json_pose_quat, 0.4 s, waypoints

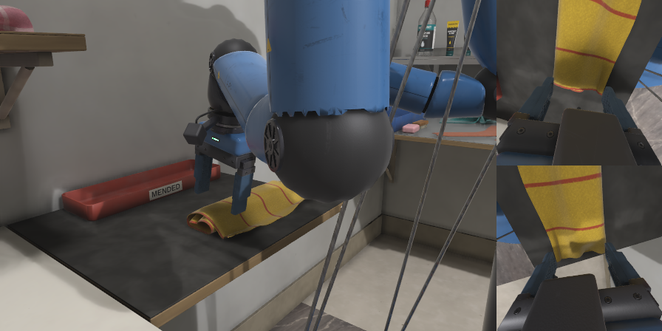R 338 -145 66, 20 0 -98, 98 1 20, 80. L 338 74 67, 20 0 -98, -98 -1 -20, 80. Base. Camera -124 518 293, 64 -72 -26, -75 -66 -2
{"right": {"position": [0.338, -0.145, 0.066], "rotation": [0.072, 0.701, 0.706, 0.072], "gripper": 0.080}, "left": {"position": [0.338, 0.074, 0.067], "rotation": [0.070, -0.707, 0.700, -0.070], "gripper": 0.080}, "base": [0.000, 0.000, 0.000]}

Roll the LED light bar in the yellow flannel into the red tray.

{"right": {"position": [0.368, -0.133, 0.067], "rotation": [0.001, 0.704, 0.710, 0.000]}, "left": {"position": [0.366, 0.067, 0.067], "rotation": [0.001, -0.710, 0.704, -0.003]}}
